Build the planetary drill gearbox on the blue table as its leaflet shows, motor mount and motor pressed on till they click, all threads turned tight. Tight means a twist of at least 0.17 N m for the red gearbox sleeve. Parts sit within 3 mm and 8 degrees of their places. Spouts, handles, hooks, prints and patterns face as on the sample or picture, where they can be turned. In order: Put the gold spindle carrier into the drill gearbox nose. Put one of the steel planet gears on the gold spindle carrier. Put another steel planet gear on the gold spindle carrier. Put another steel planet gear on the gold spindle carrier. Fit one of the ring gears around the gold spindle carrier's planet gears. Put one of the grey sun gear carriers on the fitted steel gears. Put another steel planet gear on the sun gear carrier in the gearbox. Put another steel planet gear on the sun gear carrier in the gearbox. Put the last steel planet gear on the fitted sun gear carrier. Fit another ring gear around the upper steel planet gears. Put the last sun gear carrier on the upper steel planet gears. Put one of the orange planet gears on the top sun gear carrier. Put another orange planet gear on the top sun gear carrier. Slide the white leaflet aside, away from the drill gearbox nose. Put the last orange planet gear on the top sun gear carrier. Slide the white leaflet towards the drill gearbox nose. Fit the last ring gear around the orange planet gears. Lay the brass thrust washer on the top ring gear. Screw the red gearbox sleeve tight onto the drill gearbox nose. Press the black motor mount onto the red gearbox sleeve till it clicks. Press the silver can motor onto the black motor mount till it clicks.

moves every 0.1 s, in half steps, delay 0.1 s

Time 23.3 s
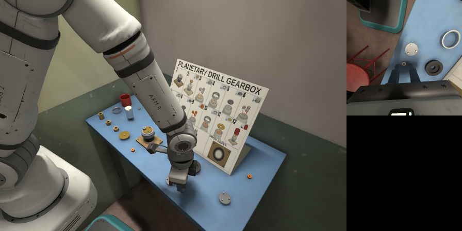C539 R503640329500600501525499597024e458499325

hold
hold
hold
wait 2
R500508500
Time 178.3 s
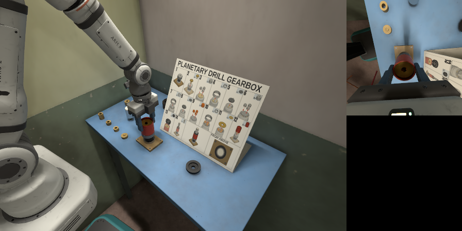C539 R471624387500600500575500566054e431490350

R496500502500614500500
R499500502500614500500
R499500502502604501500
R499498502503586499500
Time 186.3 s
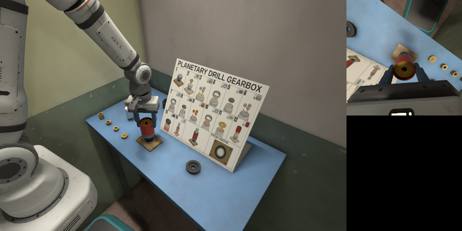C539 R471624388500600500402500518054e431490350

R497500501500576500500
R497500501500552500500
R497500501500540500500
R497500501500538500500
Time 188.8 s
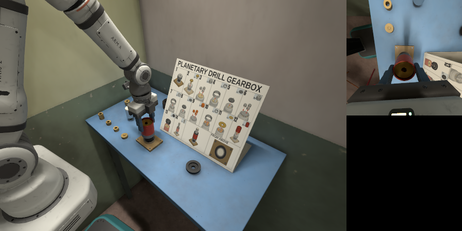C539 R471625387500600499565501576055e431491350

R500498500500536500500
R500498500500522500500
hold
hold
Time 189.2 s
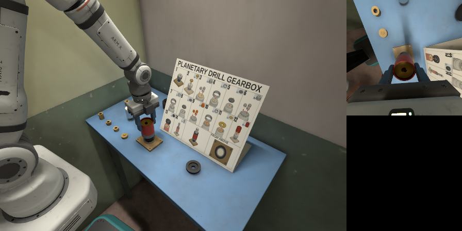C539 R471625387500600499579501562055e431491350

hold
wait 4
R500498500500516500500
R500498500500528500500
R500498500501530498500
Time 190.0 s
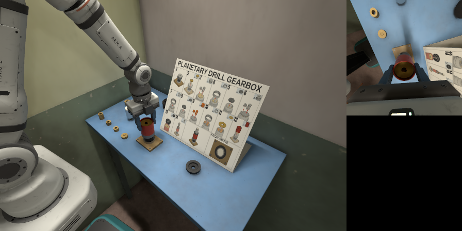C539 R471625387500600499583501556055e431490350

R500498500501524498500
R500498500500516500500
hold
hold
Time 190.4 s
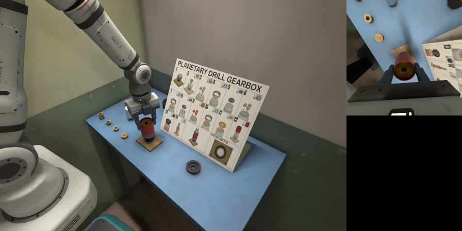C539 R471624387500600499589500545054e431490350

R500498500500506500511
hold
hold
hold
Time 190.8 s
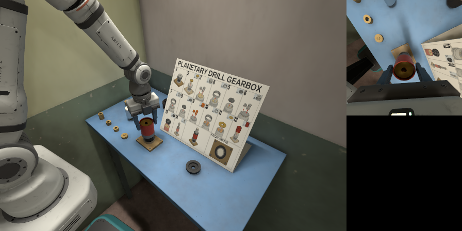C539 R471624387500600499590500544065e431490350

R500498500
R500488500
R501474498
R502460497500498500500
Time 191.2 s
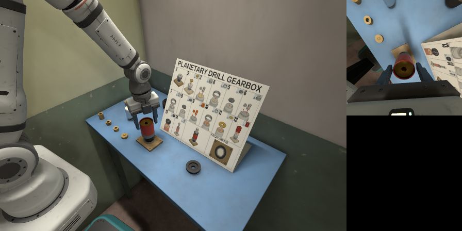C539 R471623388500600499590500543065e431490349

R510456492500496500500
R527476479500492500500
R545500464500490500500
R563520449500488500500
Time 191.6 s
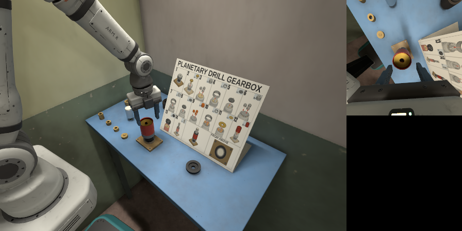C539 R475616384500600499588500547065e428488344

R576528439500488500500
R582532433500490500500
R583534431500490500500
R582532433498488499500
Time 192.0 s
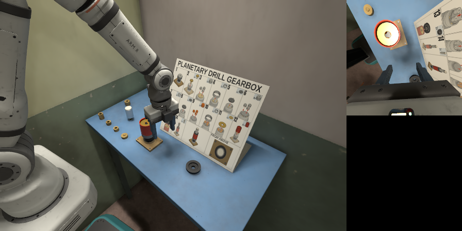C539 R491622371499600500585500553065e438491342

R582532433498488499500
R581534434498488499500
R576536439501490498500
R558542453501490498500
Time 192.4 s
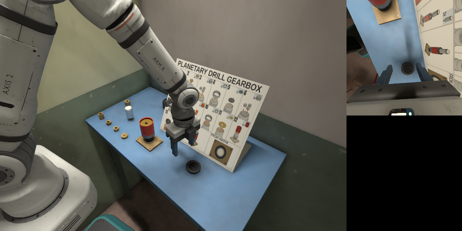C539 R506628358499600500580501560065e451497339

R536548470498490499500
R517540487498490499500
R505528496498492499500
hold
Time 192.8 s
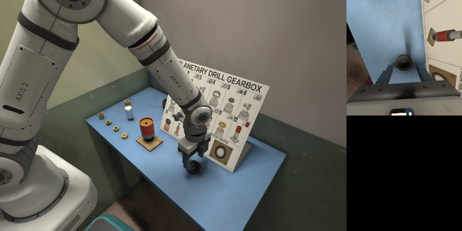C539 R515638351500600500575500566065e462504337

R500504500
hold
R500500500
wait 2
R500506500
R500514500
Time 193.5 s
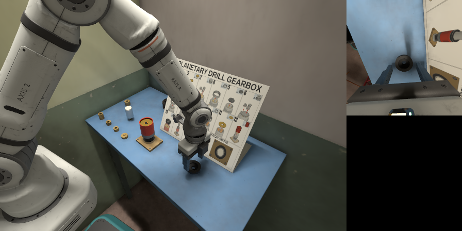C539 R515639351500600499574501567065e463504337

R498524499
R498526499
R498522499
R500516500
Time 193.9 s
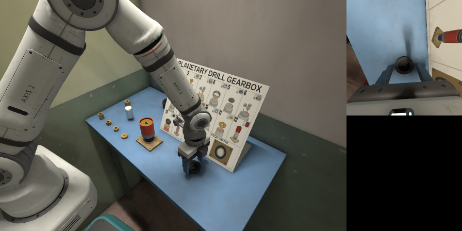C539 R515644351500600499574501567065e465507338

hold
hold
R500500500500500500477
hold
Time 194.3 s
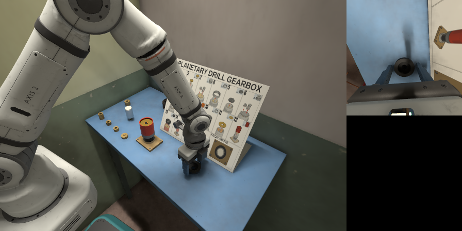C539 R515646351500600499574501567065e466508338

hold
hold
hold
hold
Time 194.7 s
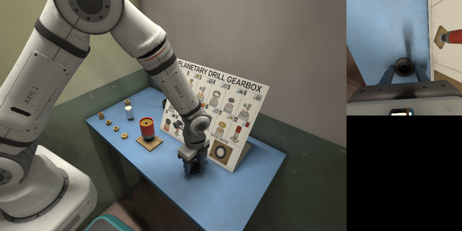C539 R515646351500600499574501567054e466508338

R500496500
R500486500
R496474502500496500500
R482458515500484500500
R465446528500472500500
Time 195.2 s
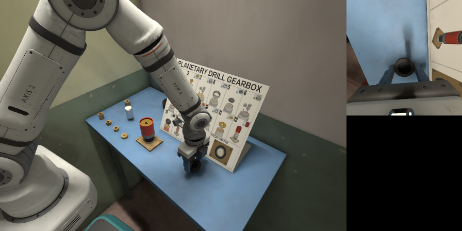C539 R514642351500600499573501569054e465507338

R447442543500466500500
R433442553502466501500
R430442558502466501500
R428442557500466500500
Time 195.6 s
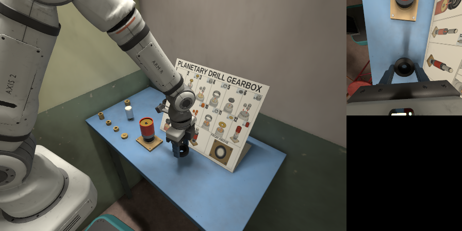C539 R502630361500600500554500584054e452498340

R428442557499466502500
R427442559501464503500
R427442559501464503500
R429442556500466500500
